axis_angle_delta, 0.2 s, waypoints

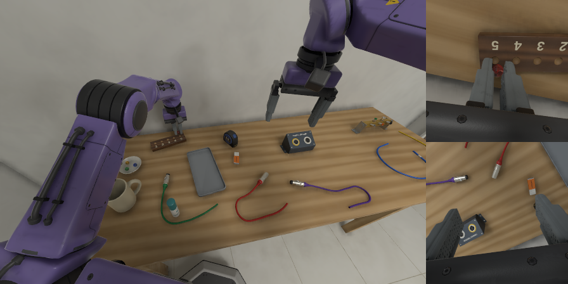R 477 -107 314, 0 0 -100, 0 100 0, 94. L 638 297 51, 2 2 -100, -45 89 0, 14. Base. Camera 129 17 552, 68 15 -72, 21 -98 0

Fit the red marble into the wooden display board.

right position: 0.0 0.0 0.0
left position: 0.3 -0.3 -0.1; rotation: 0.15 -0.68 -0.71 0.7; gripper: 1.0
base: 0.0 0.0 0.0
